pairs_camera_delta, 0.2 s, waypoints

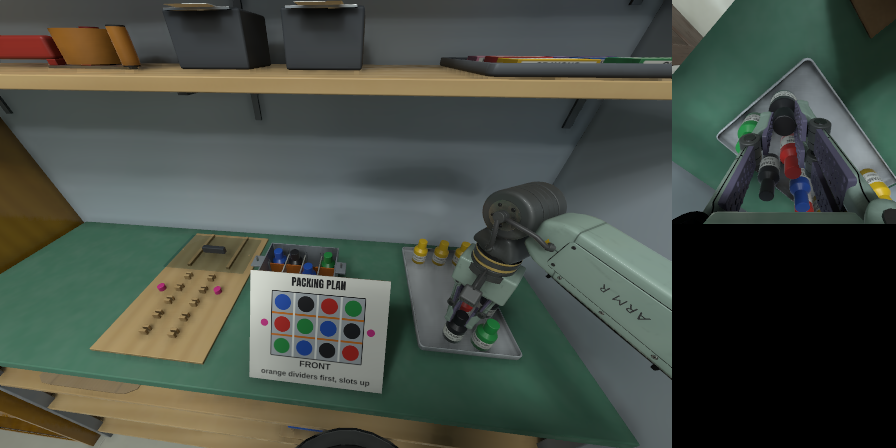R 251 178 463, 0 80 60, -69 -43 58, 22. Base. Camera 527, 0 -80 -60

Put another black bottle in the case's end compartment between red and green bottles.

position x=-11 y=-43 z=-21 rotation rx=+0.0 ry=+1.2 rz=+0.9 grip=-6 | base forward=+0 left=+0 turn_left=+0.0
